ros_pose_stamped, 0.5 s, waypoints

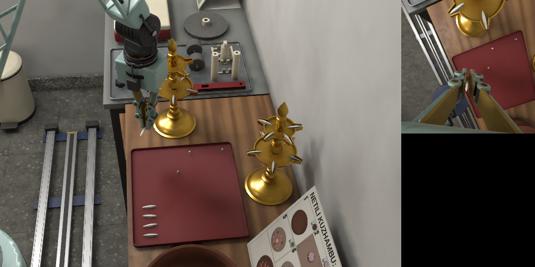R 492 -436 201, 0 -1 -100, -48 -88 1, 6. Camera -563 -461 1283, 67 -9 -74, -11 -99 2
pose: {position: {x: 0.4925, y: -0.4360, z: 0.2012}, orientation: {x: 0.968, y: -0.250, z: -0.001, w: 0.003}}
gripper: {position: 0.0056}

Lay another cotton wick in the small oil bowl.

pose: {position: {x: 0.5688, y: -0.4288, z: 0.2710}, orientation: {x: 0.999, y: 0.044, z: 0.000, w: 0.000}}
gripper: {position: 0.0066}
